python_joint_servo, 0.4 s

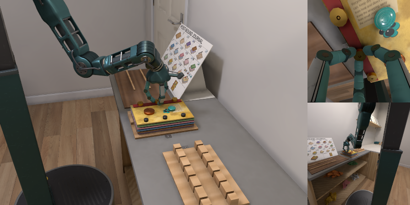R joints 47 21 94 37 -96 123, 426 -271 72, 0 1 -100, -94 -35 0, 17, tips 0 -14 151, 16 9 152, -16 9 151. Torso joints 695. Base. Camera -73 -1148 630, 42 76 -49, 88 -48 0
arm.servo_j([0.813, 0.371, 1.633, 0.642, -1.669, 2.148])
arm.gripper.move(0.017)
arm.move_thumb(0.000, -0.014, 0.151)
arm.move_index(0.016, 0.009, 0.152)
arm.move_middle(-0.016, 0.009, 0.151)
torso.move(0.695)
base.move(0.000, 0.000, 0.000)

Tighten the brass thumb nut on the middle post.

arm.servo_j([0.733, 0.274, 1.772, 0.278, -1.398, 2.758])
arm.gripper.move(0.018)
arm.move_thumb(0.000, 0.011, 0.135)
arm.move_index(-0.021, -0.012, 0.121)
arm.move_middle(0.016, -0.009, 0.125)
